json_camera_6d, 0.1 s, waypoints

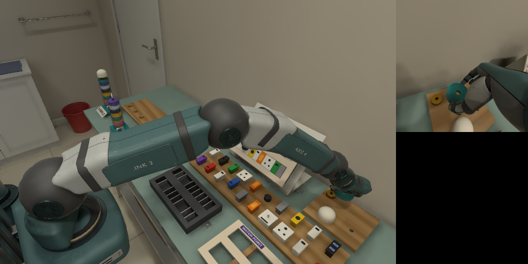R 485 197 778, 11 53 84, 97 13 -20, 35, tips 15 13 124, 15 81 125, 7 44 64. Base. Camera 718, -1 -81 -58
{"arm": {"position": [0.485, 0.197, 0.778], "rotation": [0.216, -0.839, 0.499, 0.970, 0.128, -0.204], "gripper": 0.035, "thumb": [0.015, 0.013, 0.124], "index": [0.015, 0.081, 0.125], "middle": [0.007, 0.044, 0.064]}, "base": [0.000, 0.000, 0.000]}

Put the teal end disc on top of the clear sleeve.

{"arm": {"position": [0.410, 0.125, 0.772], "rotation": [0.155, -0.843, 0.515, 0.985, 0.093, -0.144], "gripper": 0.020, "thumb": [0.015, 0.021, 0.123], "index": [0.016, 0.073, 0.125], "middle": [0.007, 0.045, 0.063]}, "base": [0.000, 0.000, 0.000]}
